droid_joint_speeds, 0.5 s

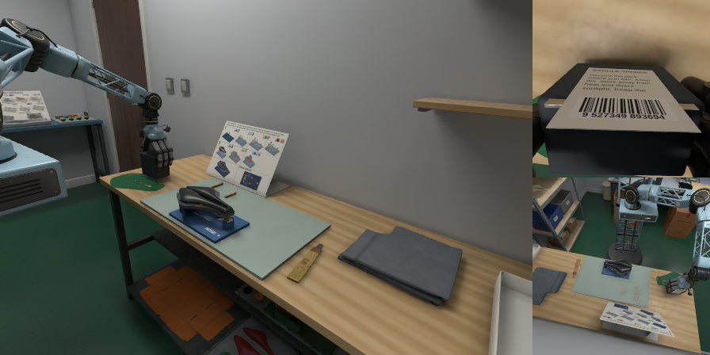R joints -61 74 -57 77 64 64 85, 750 412 95, 0 0 -100, 0 -100 0, 114, tips 0 -71 176, 30 66 178, 0 66 178, -30 66 178. Torso joints 584. Base. Camera -36 -726 514, 79 50 -36, 55 -84 4

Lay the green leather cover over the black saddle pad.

[0.03, 0.00, 0.00, -0.02, 0.00, 0.02, 0.02, 0.35, 0.000, 0.000, 0.000, 0.000, 0.000, 0.000, 0.000, 0.000, 0.000, 0.000, 0.000, 0.000, 0.000, 0.000, 0.000, 0.000]
